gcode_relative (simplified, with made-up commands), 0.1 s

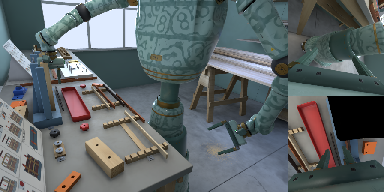R 399 -437 953, 0 -1 -100, 94 -35 1, 40. L -7 276 739, 30 -72 -62, -45 -68 58, 110. Base. Camera 768 444 1258, -72 -58 -39, -64 77 4

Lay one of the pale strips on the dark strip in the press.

T1 G91 G1 X-9.8 Y16.6 Z0.2
